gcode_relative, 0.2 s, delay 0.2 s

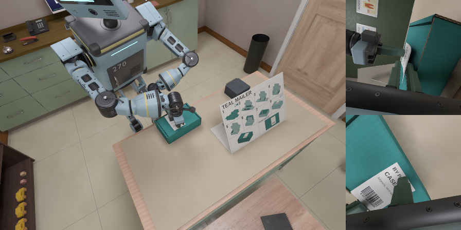R 558 -11 96, 1 0 -100, 88 -47 1, 0. L 456 9 102, 97 -22 -14, -14 2 -99, 13. Base. Camera 995 -343 917, -50 35 -79, 67 74 -10

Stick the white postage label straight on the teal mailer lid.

T2 G91 G1 X-20.7 Y4.9 Z1.9
